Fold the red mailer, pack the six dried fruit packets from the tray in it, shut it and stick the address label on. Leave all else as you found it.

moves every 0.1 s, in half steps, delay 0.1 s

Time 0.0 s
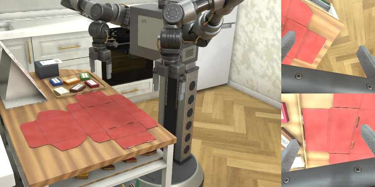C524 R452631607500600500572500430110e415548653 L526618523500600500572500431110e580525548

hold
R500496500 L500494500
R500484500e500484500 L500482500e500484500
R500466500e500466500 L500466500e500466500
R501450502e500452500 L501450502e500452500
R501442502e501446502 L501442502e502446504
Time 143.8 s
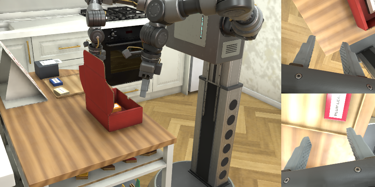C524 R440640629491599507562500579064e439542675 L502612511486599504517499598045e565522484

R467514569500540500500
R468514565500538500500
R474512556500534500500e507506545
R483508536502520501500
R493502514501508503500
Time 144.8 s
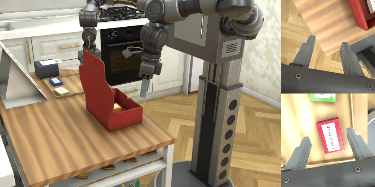C524 R432643645494599510584500554064e440546691 L502612511486599504517499598045e565522484

R508524488
R517548476500498500500
R517558476
R510552484
R505540493
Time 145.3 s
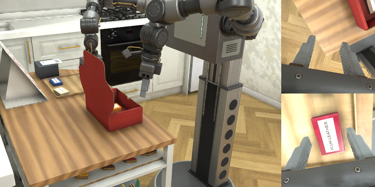C524 R434652641494599510584500555064e439550686 L502612511486599504517499598045e565522484

R503530499
R502516501
hold
hold
R500500500500500500460
R500500500500500500460
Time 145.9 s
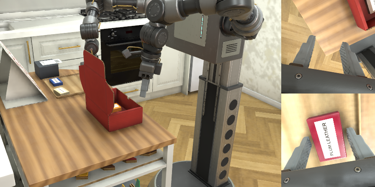C524 R435657641494599510584500555064e438555684 L502612511486599504517499598045e565522484

R500500500500500500460
R500500500500500500460
R500500500500500500460
R500500500500500500490
R500500500500500500490
R500500500500500500490
hold
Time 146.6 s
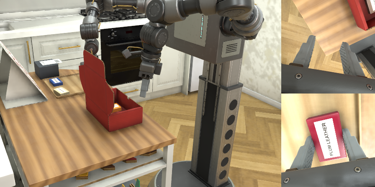C524 R435657641494599510584500555049e438555684 L502612511486599504517499598045e565522484

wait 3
R502460494500488500500
R507422486500476500500e504446501
R516418467500466500500e503442486
R526442450500462500500e500456464
R531464437500460500500
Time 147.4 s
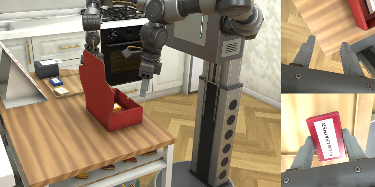C524 R437645637492599509573500568049e439547684 L502612511486599504517499598045e564522484

R531474430500460500500
R531480430500460500500
R533482431500460500500
R534480429500460500500
R535480430500460500500
